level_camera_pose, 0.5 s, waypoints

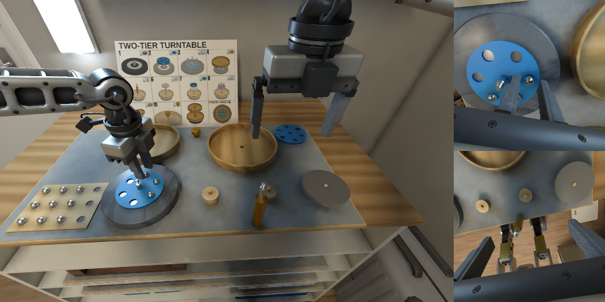R 107 185 266, 0 100 0, 100 0 5, 110. L -208 357 336, 0 100 0, 25 0 97, 27. Base. Camera 423, 0 66 75, 100 0 0
R527546316500600500600500505110 L448589334500600500525500597027 B500500500

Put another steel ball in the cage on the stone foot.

L431581327500600500525500597027 B499500500
